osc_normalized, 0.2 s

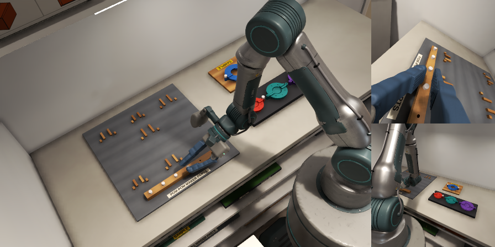R 419 313 61, 16 86 -49, 97 -5 22, 16. Base. Camera -142 602 1074, 54 -31 -78, -60 -79 -11

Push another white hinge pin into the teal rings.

[0.026, 0.002, -0.027, 0.000, 0.000, 0.000, 0.66, 0.000, 0.000, 0.000]
